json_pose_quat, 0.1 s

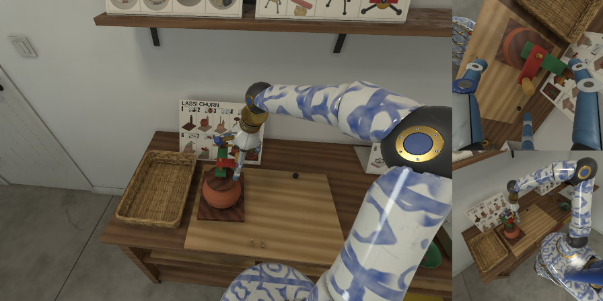R 508 165 307, 13 19 -97, 99 -1 13, 142, tips 0 -80 147, 70 40 147, -69 40 147. Base. Camera 21 159 826, 70 7 -71, 9 -100 0
{"arm": {"position": [0.508, 0.165, 0.307], "rotation": [0.021, -0.700, -0.704, -0.114], "gripper": 0.142, "thumb": [0.000, -0.080, 0.147], "index": [0.070, 0.040, 0.147], "middle": [-0.069, 0.040, 0.147]}, "base": [0.000, 0.000, 0.000]}

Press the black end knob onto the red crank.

{"arm": {"position": [0.508, 0.163, 0.322], "gripper": 0.123, "thumb": [0.000, -0.068, 0.146], "index": [0.060, 0.035, 0.147], "middle": [-0.060, 0.034, 0.147]}}
